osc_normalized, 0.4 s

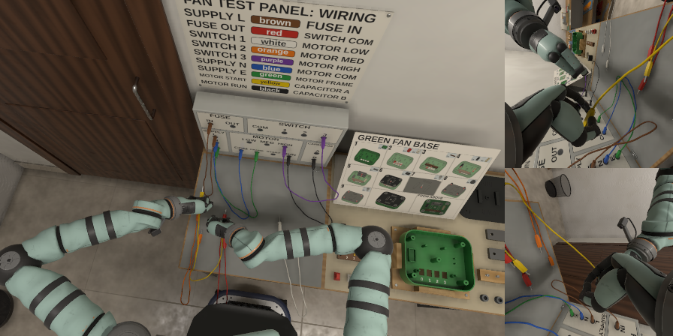R 419 115 174, 62 7 -78, -5 100 5, 0, tips 14 34 90, 16 41 91, 5 39 51. L 471 181 177, 62 -2 -78, 0 100 -3, 1, tips 15 -29 90, 16 -48 91, 6 -38 52. Base. Camera 223 -11 1146, 35 5 -93, 14 -99 0

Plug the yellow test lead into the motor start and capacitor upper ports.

[-0.001, 0.004, -0.038, 0.000, 0.000, 0.000, 1.00, -0.008, -0.081, 0.038, -0.010, 0.080, 0.044, 0.000, -0.008, 0.021, -0.002, -0.002, 0.002, 0.000, 0.000, 0.000, 1.00, 0.000, 0.000, 0.000, 0.000, 0.000, 0.000, 0.000, 0.000, 0.000, 0.000, 0.000, 0.000]
